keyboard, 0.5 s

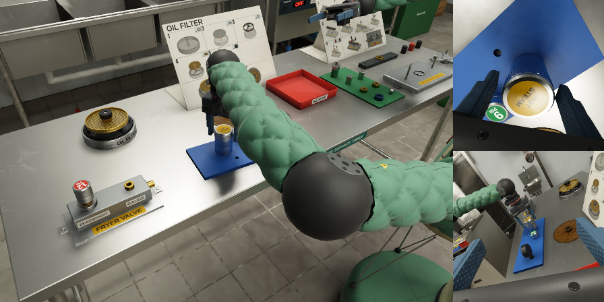R 340 377 1190, -79 7 -61, -56 31 77, 110. L -4 582 797, 0 100 0, -91 0 41, 70. Base. Camera 657, 0 63 78, 100 -1 0

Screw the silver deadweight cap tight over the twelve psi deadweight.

L> a1 r3 x26
